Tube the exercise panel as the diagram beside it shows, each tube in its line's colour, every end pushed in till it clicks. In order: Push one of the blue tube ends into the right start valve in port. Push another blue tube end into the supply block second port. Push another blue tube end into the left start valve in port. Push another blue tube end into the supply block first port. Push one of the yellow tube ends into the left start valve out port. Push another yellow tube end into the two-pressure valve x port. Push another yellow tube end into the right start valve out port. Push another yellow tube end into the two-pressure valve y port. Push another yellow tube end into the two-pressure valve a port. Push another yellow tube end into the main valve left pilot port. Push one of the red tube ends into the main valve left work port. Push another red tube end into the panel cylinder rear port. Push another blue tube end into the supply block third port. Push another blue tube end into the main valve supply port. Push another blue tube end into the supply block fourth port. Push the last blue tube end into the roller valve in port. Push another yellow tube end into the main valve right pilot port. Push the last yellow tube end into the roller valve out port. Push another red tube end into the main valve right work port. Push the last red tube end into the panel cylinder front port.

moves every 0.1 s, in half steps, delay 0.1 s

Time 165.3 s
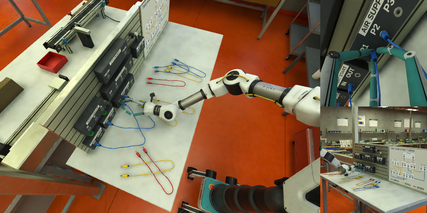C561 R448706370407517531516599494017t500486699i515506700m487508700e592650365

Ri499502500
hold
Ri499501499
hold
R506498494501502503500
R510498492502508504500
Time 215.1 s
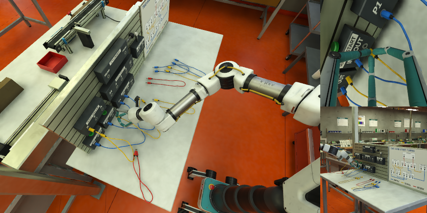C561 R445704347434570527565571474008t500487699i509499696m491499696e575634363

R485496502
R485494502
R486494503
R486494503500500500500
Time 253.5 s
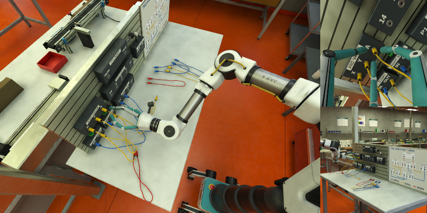C561 R450669338410516541513599491035t500476699i521512699m479512699e573622366

R595546530477558488500e497542482
R566552545475560487500e485540471
R547552553475562487500e480536468
R538552560475562487500e480534468
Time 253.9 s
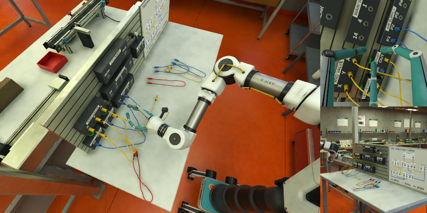C561 R466677345429529564514595473035t500476699i521512699m479512699e574628365

R534550562475562487500
R536550563474562486500
R534550562474562486500
R535550565474562486500
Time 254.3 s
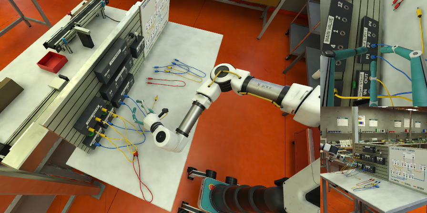C561 R474687357458544579509589455035t500476699i521512699m479512699e571634359

R532552565474562486500
R534556566474560486500
R535560565475560487500
R538566560477554488500
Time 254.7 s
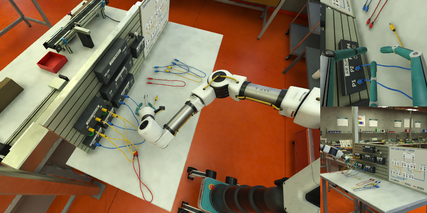C561 R482698369491559580496580440035t500476699i521512699m479512699e567638354

R535568549480546490500
R530558538484534492500
R524546525489526495500
R515526514
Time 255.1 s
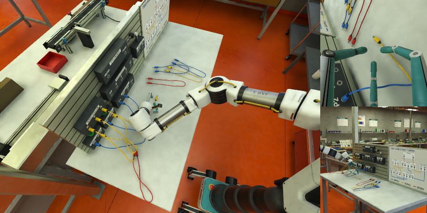C561 R489710377516568572484574434035t500476699i521512699m479512699e565642349

hold
R503500499500502500500
hold
R501496498
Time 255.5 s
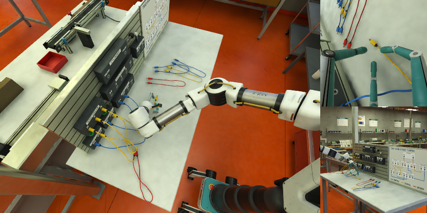C561 R491713378519569570481573434035t500476699i521512699m479512699e564643347

hold
Re495486504
Re489470510
Re484454514
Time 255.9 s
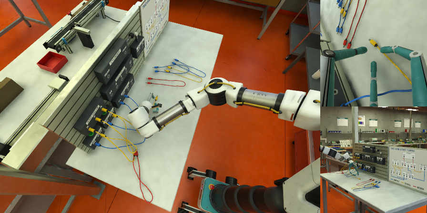C561 R491713378519569570481573434035t500476699i521512699m479512699e564642347

Re483448513
Re480446509
Re478444505
Re482452503
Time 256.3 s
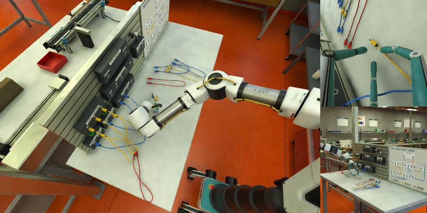C561 R491713378519568570481573434035t500476699i521512699m479512699e561634349

hold
hold
hold
hold
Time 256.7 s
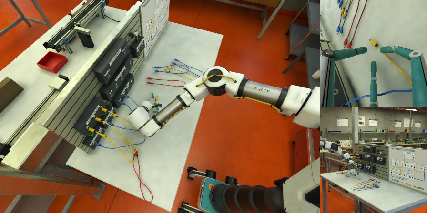C561 R491713378519569570481573434035t500476699i521512699m479512699e559628350

R509506513498498499500t500505500i497498500m504498500
R518514528
R526524545t500505500m504498500
R531530553499498502500t500500501i501500500m500499500
R525532547t500505498i494496498m507496498
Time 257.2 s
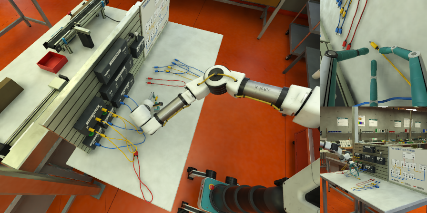C561 R493715382519569570482572433027t500481699i518511699m483510699e561629352

R521532535499496502500t500501500i499499501m501499501
R512528519t500503499i498499500m502499499
R506522509t500507498i493496498m507496497
R502510504500500500500t500499500i500500501m498501500
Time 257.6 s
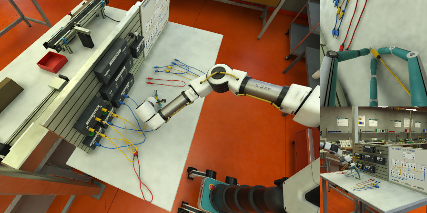C561 R496721389518570569483572432022t500483699i516509699m486508699e565631356

Ri502501501
R502500497t500494502i503503502m495504503
R502500497i503503502m497503502
Ri503504502m496503502
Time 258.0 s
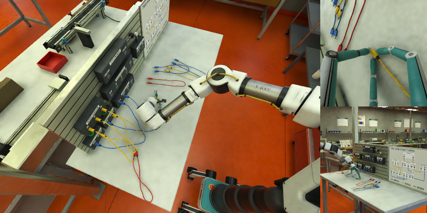C561 R496722390518570569483572432020t500482699i514507699m486507698e565632355

Ri504504502m496504502
Rt500505500i480490492m520490492
hold
Ri483492493m517492493
Ri487501496m512501496
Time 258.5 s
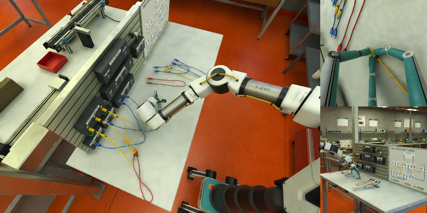C561 R496723390518570569483571432008t500486699i509500697m491500696e565632355

hold
Ri488501496
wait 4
Ri480492491m520492491
hold
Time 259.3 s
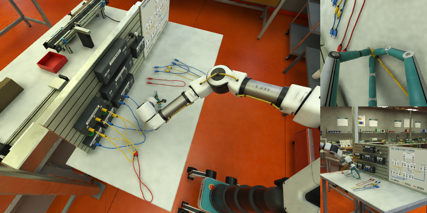C561 R496723390518570569483572432008t500487699i509501697m491501697e565632355

Ri480493491m520493491
Ri480497492m520497492
Rt500502500
Rt500503500
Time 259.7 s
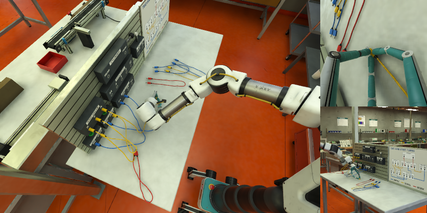C561 R496723389518570569483571432009t500486700i509498696m491498696e565632355

Rt500504499
hold
hold
R502480497500502500500
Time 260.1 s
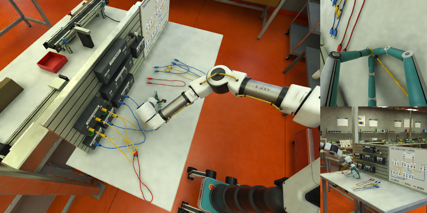C561 R496723389518570569483571432008t500487700i509499696m491499696e565632355

R500460496
R498428492500498500500e503462521
R496402488500494500500e507446530
R492372483500488500500e513432539
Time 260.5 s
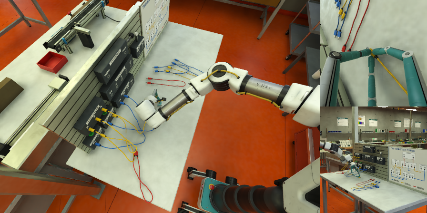C561 R496716389517570569483571432008t500487700i509499696m491499696e566629357

R490354479500482500500e518426542
R484354469500470500500e523424543
R479372458501456498500e525428539
R474408448501444498500e530448535
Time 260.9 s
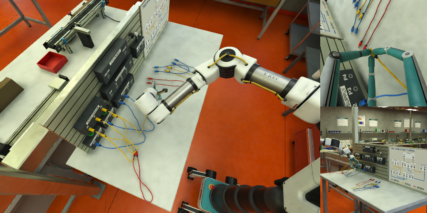C561 R493693385508570571492571430008t500487700i509499696m491499696e569617364

R470442443501438498500e530464531
R468464442500436500500
R468474442500434500500
R468476442500434500500
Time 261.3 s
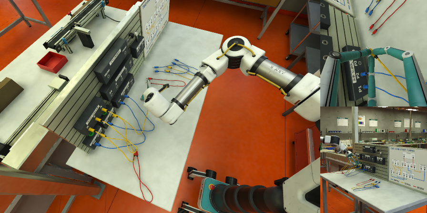C561 R486683376483570569517571432008t500487700i509499696m491499696e574609370

R468474442500434500500
R467474444500434500500
R467474444500432500500
R466474445499432502500e544476528
